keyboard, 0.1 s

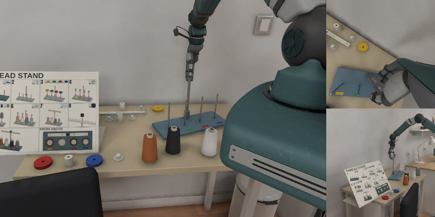R 123 307 943, -6 80 -60, 8 60 80, 29, tips 15 24 124, 24 69 125, 6 69 125. Base. Camera 1309, 1 44 90, 100 -3 0

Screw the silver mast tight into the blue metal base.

> q12 x1
